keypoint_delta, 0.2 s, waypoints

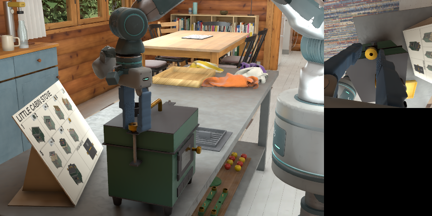R -81 334 970, 0 100 -1, -70 0 71, 41. Base. Camera 590, 0 29 96, 100 0 0

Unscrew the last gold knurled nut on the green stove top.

R502500498472500529528500471 B500500500
